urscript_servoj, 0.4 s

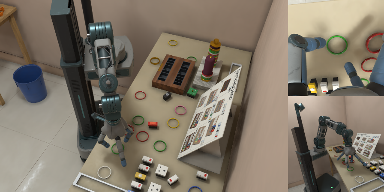R joints 106 -19 29 97 0 54 -98, 43 -570 62, 0 0 -100, 98 20 0, 65, tips 0 -42 157, 124 0 138, 0 42 157, -124 0 138. Torso joints 521. Base. Camera 83 -1279 1134, 8 67 -74, 99 -12 0
servoj([1.8422, -0.3377, 0.5066, 1.6985, -0.0029, 0.9356, -1.7064])
rq_move(152)
set_thumb([0.000, -0.042, 0.157])
set_index([0.124, 0.000, 0.138])
set_middle([0.000, 0.042, 0.157])
set_ring([-0.124, 0.000, 0.138])
set_torso([0.521])
set_base([0.000, 0.000, 0.0000])

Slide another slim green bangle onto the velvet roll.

servoj([1.8389, -0.3354, 0.5309, 1.7220, -0.0025, 0.8881, -1.6883])
rq_move(161)
set_thumb([0.000, -0.039, 0.156])
set_index([0.122, 0.000, 0.140])
set_middle([0.000, 0.038, 0.156])
set_ring([-0.123, 0.000, 0.139])
set_base([0.000, 0.000, -0.0002])
